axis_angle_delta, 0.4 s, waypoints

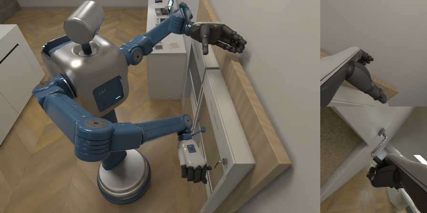R 810 -11 1411, 42 -38 -82, 73 -40 56, 0, tips 49 92 145, 29 60 90, 7 57 90, -14 54 83, -31 53 77. L 606 349 1852, 84 -52 -15, -54 -84 -9, 136, tips 21 15 175, 30 -148 177, 6 -149 178, -18 -150 173, -40 -147 146. Camera 904 -345 2265, -46 48 -74, 72 69 0

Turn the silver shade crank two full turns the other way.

right position: -5.6 -5.8 -0.1; rotation: -0.71 -0.70 -0.06 0.3; thumb: -0.1 0.0 0.0; index: 0.0 -0.1 0.0; middle: 0.0 0.0 0.0; ring: 0.0 0.0 0.0; little: 0.1 0.0 0.0
left position: -0.2 -0.2 0.1; rotation: 0.67 -0.72 -0.17 0.1
